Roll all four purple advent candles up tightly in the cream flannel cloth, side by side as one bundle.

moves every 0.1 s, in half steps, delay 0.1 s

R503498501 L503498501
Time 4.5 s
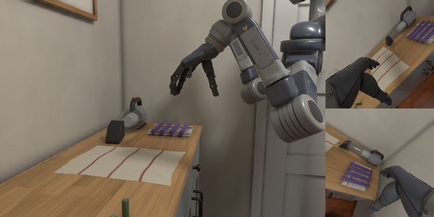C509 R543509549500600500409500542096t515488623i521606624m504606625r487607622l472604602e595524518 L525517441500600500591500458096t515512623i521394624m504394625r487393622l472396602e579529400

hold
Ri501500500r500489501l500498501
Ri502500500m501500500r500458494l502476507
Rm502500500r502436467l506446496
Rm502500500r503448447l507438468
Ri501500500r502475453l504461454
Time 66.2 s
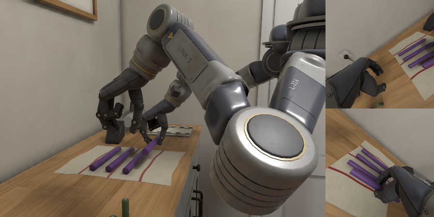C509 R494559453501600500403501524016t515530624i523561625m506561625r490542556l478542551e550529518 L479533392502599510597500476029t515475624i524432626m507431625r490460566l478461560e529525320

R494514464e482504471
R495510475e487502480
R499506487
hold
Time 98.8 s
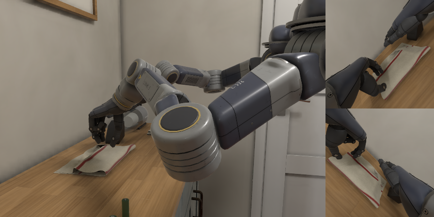C509 R469552471486599499401486498028t559602574i526640601m505651604r482643600l459616592e555515530 L460552435488599507587514452030t515476624i524431625m507431625r490460566l479461560e511527346

Rl501503497 Lt517492500i501485501m500494502r500500502
Lt542473491i502463496m500470504r499499521l501502506
Rt501500500 Lt551453475i503441483m499446498r495469550l496490532
Lt534441460i501446476m498435484r492417544l486454544
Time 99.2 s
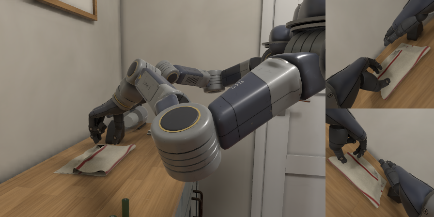C509 R469552471486599499401486498030t556604575i527643597m504653602r482644598l460623585e555515530 L460552435488599507587514452037t544462622i525407625m507413629r490461578l479462563e511527346

Lt503443456i500465479m498446474r493399510l479421522
Rt499500500 Lt492464470r496423482l483430499
Rt498501500 Lt487481486i500492492l492459483
Lt492494497m500495495r500491492l501489492
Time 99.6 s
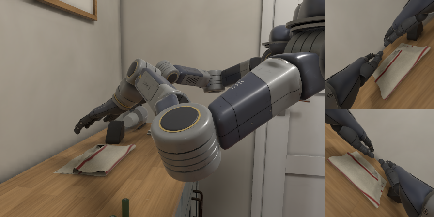C509 R469552471486599499401486498030t558603574i527643597m504653602r482644598l460623585e555515530 L460552435488599507587514452030t562400576i526361602m505350606r482359602l459387594e511527346

R503502498501500502500t499500500 L506502499t494498500i501496496l501494494
R510514497501500506500 L512514498501500506500t497499500
R520530496500500512500 L522528495504500511500l500497496
R528544493499500519500t500501500 L530542492509500516500i500499499
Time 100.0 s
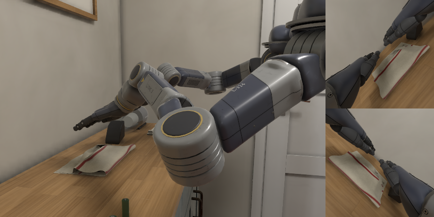C509 R470554471483599500401483498030t556603574i527643597m504653602r482644598l460623585e556516531 L461554434485599508586517452030t555396574i527356597m505347602r482355598l460378587e512528345

R535552489501500522500e546558504 L536552491511500519500i500499498e558560472
R539558488499500523500e555566499 L543558490511500519500e570564473
R539562488499500523500e564576492 L544562492512500521500e581570478
R537562489499500523500e571580483 L542562493512500521500i500499498e593570482
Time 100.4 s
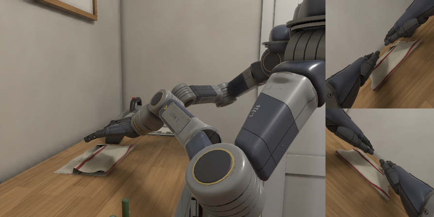C509 R476564469469595499405469498029t556604574i527643597m504653602r482644598l460623585e566529532 L468564433474595514584530454029t555396574i527357598m505347602r482355598l460377585e524541339

R534558490499500523500e571574476 L539558492511500519500i500499498e594560489
R524552494501500518500 L528552493508500514500
R513548495501500511500 L517548497505500509500
R503540498 L504542500
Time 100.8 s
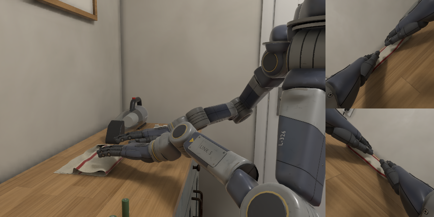C509 R482577467455589499411455499029t556604574i527643597m504653602r482644598l460623585e582545527 L475577432461589522578545457028t555396574i527359600m505347602r482355598l460377585e544554336

R497530502 L496532500
R481516506 L485516502498500501500
R466504510 L472506504i500498497
R452498513 L458504507
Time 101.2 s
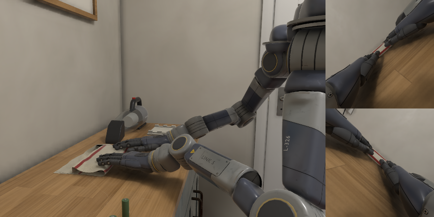C509 R479583467453588499412453498029t556604574i527643596m504653602r482645597l460623585e584549524 L473583432459588523577547457029t555396574i526357598m505347602r482355598l460377585e548557338

R442498514e452480499 L447502511i501498497
R435500515e447476500 L443502513i501498496
R436500517e450476496 L442502514i501498496
R436498517e450478493 L443500516i501498496
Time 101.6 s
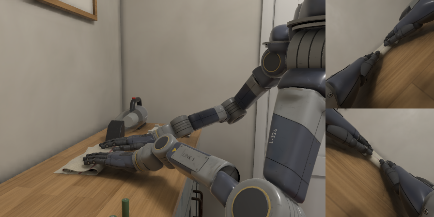C509 R466583470453588499412453498030t556604574i527644596m504654601r482645598l460623585e574545524 L462584435459588522577547457030t555396574i526355596m505346602r482355597l460377585e540555341

R438500516e451478491 L443500513i501498496
R443500513e455478489 L443500513i501498495
R450500514 L443500513i501497494
R460500511t500499501 L450500514i501498496m499502502
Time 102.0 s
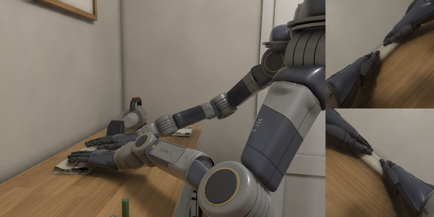C509 R453583474453588499412453498029t556604574i527644596m504653601r482645598l460623585e564540522 L449584438459588522577547457030t555396573i527355595m505346601r482354597l460377585e530550346

R472500507 L458502512t500501502i500499498r500501501e463476520
L468502509i500500499
L475502505i500499499
R503500501 L488502502t500501502
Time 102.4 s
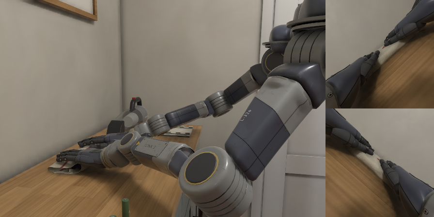C509 R448583475453588499412453499030t555604574i527643597m504653601r482645598l460623585e559537520 L441583440459588523577547457029t556396573i527356596m504347602r482355598l460377585e523546350

Lt500501502
hold
Rt500500501
L499504498t500501502
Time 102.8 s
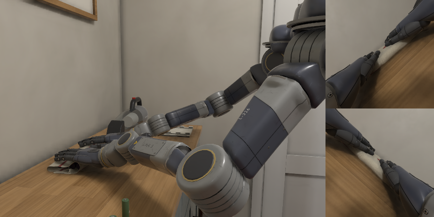C509 R448583475453588499412453499030t556604574i527643597m504653601r482645598l460623585e559537521 L440583441459588523577547457031t556396574i527354594m504347602r482355598l460377585e522545350

hold
Lt500501502
Rt501499501 Lt501501502
hold
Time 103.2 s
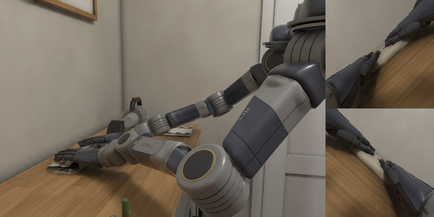C509 R448583475453588499412453499030t556604574i527643597m504653601r482645598l460623585e559537520 L440583441459588523577547457031t557396574i527354594m504347602r482355598l460377585e522545350

R500492500 L501494497
R502476499 L502478499t499501502
R508454498t499501500 L506458499t498500501
R519440496e497464524 L519440496t498499499
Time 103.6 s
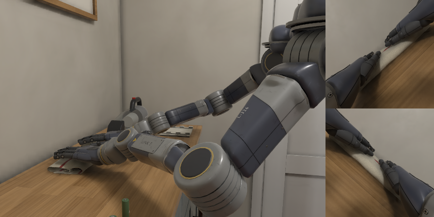C509 R448581475453588499412453499031t557603575i527643597m504653601r482645598l460623585e559536521 L440582441459589522578547457032t557398576i527354594m504347602r482355598l460377585e521544350

R540442489t500500499 L543440490499500498500
R565454485501500497500t500500499 L566454484t500499498e510492465
R581464480500500496500t500500499 L581466480499500498500
R584470478500500496500e534498524 L582468479498500497500
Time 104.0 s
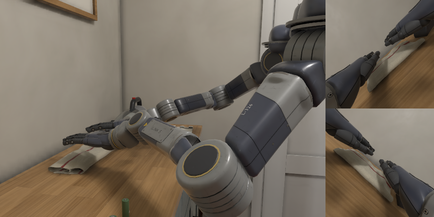C509 R456570473454589499411454498030t556603575i527643597m504653602r482645598l460623585e562531527 L448570439460589522578546457031t555397575i527354594m504347602r482355598l460377585e522541344

R584472478500500496500e532498521 L584470478
R585472480e533500518 L585472480498500497500
R584472478500500496500e530500517 L585474480498500497500
R582474479e526500513 L582472479498500497500
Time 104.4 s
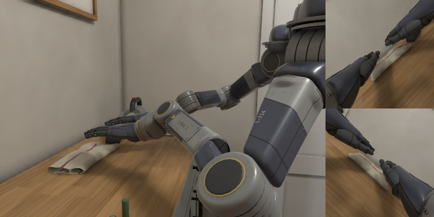C509 R474563469456590499410456499030t556604574i527643597m504653602r482645598l460623585e570532532 L466564434461590521579544457031t555396574i527354594m504347602r482355598l460377585e529544337

R576476481500500496500 L576474481498500497500
R566478484 L568478483498500497500
R557480487501500497500 L558482486498500497500e509498491
R549484489501500497500 L549484489
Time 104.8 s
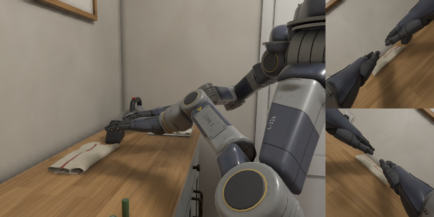C509 R492557464458591499409458499030t556604574i527643597m504653602r482645598l460623585e576533534 L484558430463591520580542457031t555396574i527354594m504347602r482355598l460377585e534546333

R540488489 L538486490
R531490490501498497500 L530490492499500498500
R519492494e497492504 L520494496
Re497492504
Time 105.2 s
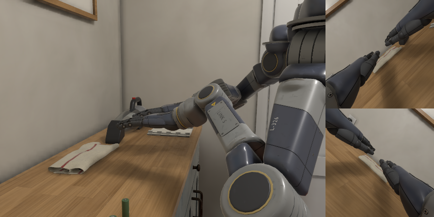C509 R500555463459591499409459498030t556604574i527643597m504653602r482645598l460623585e578533534 L491555428464591520580541456031t555396574i527354594m504347602r482355598l460377585e536546332

hold
hold
hold
hold
R490508503 L489508501
